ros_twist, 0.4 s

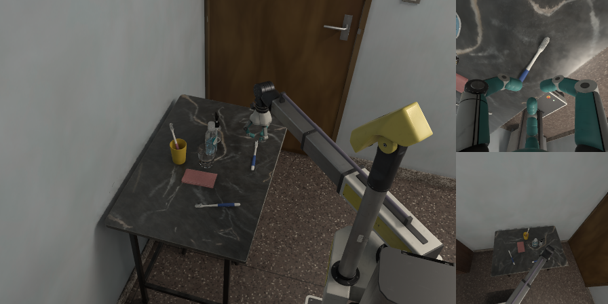R 631 606 99, -12 0 -99, 15 -99 -2, 31, tips 0 -26 133, 20 11 132, -19 11 132. Camera -920 336 1533, 69 18 -70, 28 -96 3

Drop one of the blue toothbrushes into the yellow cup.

twist: {linear: {x: 0.001, y: 0.000, z: 0.002}, angular: {x: -0.03, y: 0.02, z: -0.03}}
gripper: {position: 0.030}
thumb: {thumb_x: 0.000, thumb_y: 0.022, thumb_z: -0.003}
index: {index_x: 0.005, index_y: 0.005, index_z: 0.005}
middle: {middle_x: -0.008, middle_y: 0.002, middle_z: 0.004}
